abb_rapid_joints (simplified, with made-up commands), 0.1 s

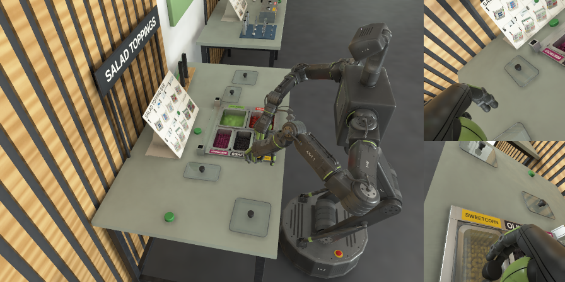R joints 57 38 -76 111 60 -56 9, 413 -30 875, -2 1 -100, 47 88 0, 25, tips 15 26 125, 24 66 125, 5 66 125, -10 43 56, -22 42 50. L joints 81 85 -63 130 77 -76 42, 400 325 1089, 0 0 -100, -100 6 0, 71, tips 15 -5 124, 24 -90 126, 6 -93 125, -10 -40 66, -22 -39 60. Torso joints 449. Base. Camera 353 1199 2019, 20 -70 -68, -97 -22 -5
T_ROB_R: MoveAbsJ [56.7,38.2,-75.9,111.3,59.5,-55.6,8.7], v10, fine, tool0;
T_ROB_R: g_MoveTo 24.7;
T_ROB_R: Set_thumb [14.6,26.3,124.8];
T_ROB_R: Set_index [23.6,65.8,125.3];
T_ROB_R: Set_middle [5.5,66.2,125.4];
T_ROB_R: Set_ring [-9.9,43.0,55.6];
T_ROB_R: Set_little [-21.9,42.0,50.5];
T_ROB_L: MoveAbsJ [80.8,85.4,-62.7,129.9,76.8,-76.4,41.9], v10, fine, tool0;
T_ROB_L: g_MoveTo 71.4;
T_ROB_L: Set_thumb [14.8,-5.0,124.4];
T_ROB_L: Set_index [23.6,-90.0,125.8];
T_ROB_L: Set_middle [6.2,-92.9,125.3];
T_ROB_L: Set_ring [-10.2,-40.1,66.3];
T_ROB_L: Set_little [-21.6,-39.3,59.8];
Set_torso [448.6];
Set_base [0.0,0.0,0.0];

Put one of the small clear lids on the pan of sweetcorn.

T_ROB_R: MoveAbsJ [56.6,38.2,-75.9,111.3,59.5,-55.5,8.7], v20, fine, tool0;
T_ROB_R: g_MoveTo 43.1;
T_ROB_R: Set_thumb [14.6,14.3,124.8];
T_ROB_R: Set_index [23.6,77.8,125.3];
T_ROB_R: Set_middle [5.5,80.2,125.4];
T_ROB_R: Set_ring [-9.9,41.0,59.6];
T_ROB_R: Set_little [-21.8,40.0,54.5];
T_ROB_L: MoveAbsJ [80.4,76.0,-66.4,125.0,68.0,-79.1,50.6], v400, fine, tool0;
T_ROB_L: g_MoveTo 49.6;
T_ROB_L: Set_thumb [14.9,-16.6,124.3];
T_ROB_L: Set_index [23.6,-80.0,125.8];
T_ROB_L: Set_middle [6.2,-80.9,125.3];
T_ROB_L: Set_ring [-9.5,-40.2,66.2];
T_ROB_L: Set_little [-21.4,-39.5,59.2];
Set_torso [450.7];
